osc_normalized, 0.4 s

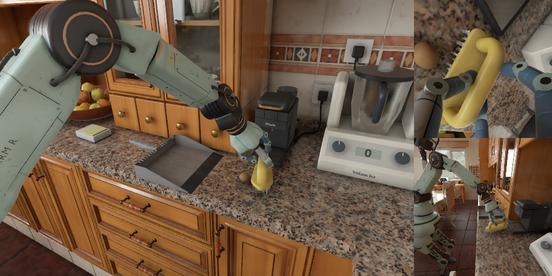R 630 -256 989, 44 -39 -81, 20 -84 51, 39, tips 0 -16 149, 31 16 148, -28 13 146. Camera -37 -436 1418, 77 43 -46, 47 -88 -4

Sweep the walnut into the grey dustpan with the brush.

[-0.073, 0.021, -0.017, 0.027, -0.010, -0.130, 0.67, 0.000, 0.000, 0.000, 0.000, 0.000, 0.000, 0.000, 0.000, 0.000]
